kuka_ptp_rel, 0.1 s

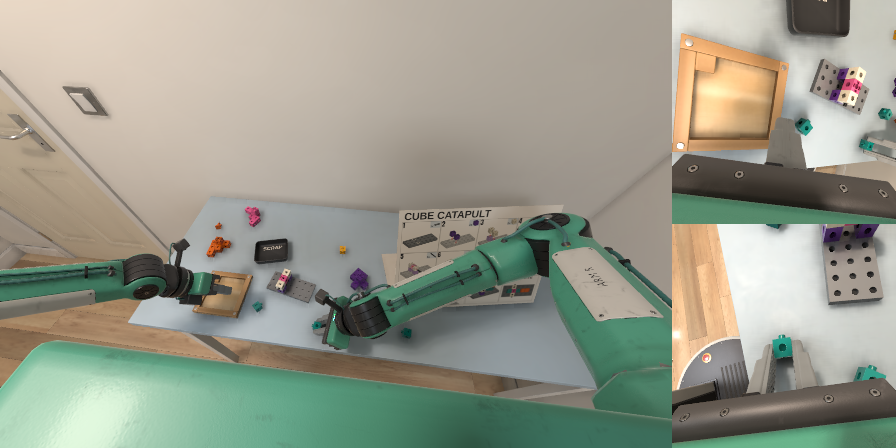R joints 70 19 -122 118 27 -40 45, 332 76 800, 7 57 -82, 99 -13 0, 19. L joints 97 86 -140 129 62 -28 -128, 381 340 859, 30 -39 -87, -3 -92 40, 0. Torso joints 699. Base. Head 6 50. Camera 131 11 1485, 64 7 -77, 11 -99 0

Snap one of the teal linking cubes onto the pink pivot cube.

R: PTP_REL {A1 1.66, A2 -1.25, A3 0.13, A4 -1.28, A5 2.62, A6 1.07, A7 0.19}
R: GRIP(0.0)
L: PTP_REL {A1 -7.44, A2 -0.99, A3 9.56, A4 0.86, A5 -0.75, A6 -3.99, A7 7.92}
L: GRIP(0.5)
SET_torso({t1 2.4})
